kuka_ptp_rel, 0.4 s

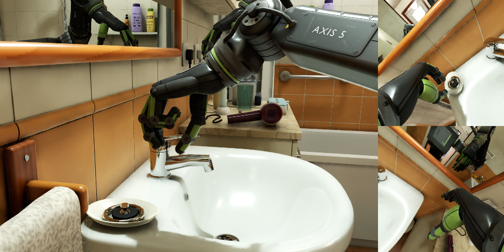R joints 100 48 -62 99 -107 99 -135, 517 -237 269, 0 0 -100, 100 0 0, 96, tips 15 -12 123, 21 106 124, 4 106 125, -13 107 122, -28 104 102. L joints 88 66 -76 111 60 -64 45, 545 287 142, 21 -1 -98, -97 8 -21, 22, tips 15 -29 124, 24 -65 126, 6 -65 126, -10 -40 66, -22 -39 59. Torso joints 327. Camera 406 805 282, 20 -96 -21, -98 -21 1

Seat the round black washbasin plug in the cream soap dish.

R: PTP_REL {A1 -0.03, A2 -0.04, A3 -0.04, A4 -0.09, A5 -0.04, A6 -0.05, A7 -0.04}
L: PTP_REL {A1 1.73, A2 3.28, A3 2.13, A4 5.37, A5 2.58, A6 -3.59, A7 0.84}
